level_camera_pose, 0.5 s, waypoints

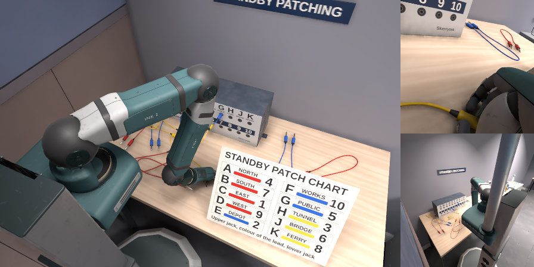R -27 962 584, -4 94 34, 99 -1 14, 8, tips 18 31 106, 18 65 108, 6 43 74. Base. Camera 963, -3 76 65, 100 5 0
R493741396496594534599499514008t500500500i500500500m500500500 B500500500

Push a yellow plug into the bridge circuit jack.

R494742395498594534599497514000t500505500i500491500
